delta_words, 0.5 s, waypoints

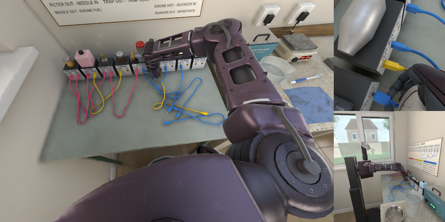R -96 493 508, -63 69 37, 75 66 5, 1, tips 10 28 90, 16 46 92, 6 37 53, -8 36 47, -18 35 43. Base. Head -19 62. Camera 526, 0 88 47, 100 0 0

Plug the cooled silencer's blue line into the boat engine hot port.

R up 1 away 9 tipaway 0 close 1t505512494i502488493m500500500r500500500l500500500 E501500
